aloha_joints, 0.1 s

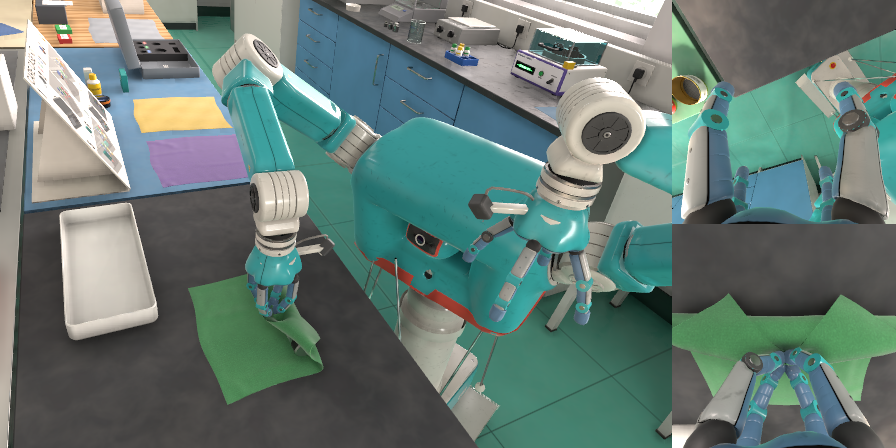R joints 138 46 -111 97 127 -70 43, 488 -94 38, 1 0 -100, 94 35 1, 1, tips 0 -6 123, 7 0 124, 0 9 124, -7 0 122. L joints 154 75 -96 104 -43 104 -28, 377 228 241, 0 0 -100, 0 -100 0, 126, tips 0 73 123, 73 0 123, 0 -73 123, -73 0 123. Torso joints 161. Base. Camera 890 309 605, -66 -49 -57, -65 75 12
[2.687, 1.313, -1.670, 1.812, -0.758, 1.812, -0.496, 1.00, 0.000, 0.073, 0.123, 0.073, 0.000, 0.123, 0.000, -0.073, 0.123, -0.073, 0.000, 0.123, 2.416, 0.797, -1.933, 1.685, 2.213, -1.214, 0.751, 0.01, 0.000, -0.006, 0.123, 0.007, 0.000, 0.124, 0.000, 0.009, 0.124, -0.007, 0.000, 0.122, 0.161, 0.000, 0.000, 0.000]

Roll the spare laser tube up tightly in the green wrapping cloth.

[2.687, 1.313, -1.670, 1.812, -0.759, 1.812, -0.496, 1.00, 0.000, 0.073, 0.123, 0.073, 0.000, 0.123, 0.000, -0.073, 0.123, -0.073, 0.000, 0.123, 2.417, 0.797, -1.932, 1.686, 2.213, -1.214, 0.751, 0.00, 0.000, 0.005, 0.112, -0.014, 0.000, 0.106, 0.000, -0.013, 0.106, 0.011, 0.000, 0.107, 0.161, 0.000, 0.000, 0.000]
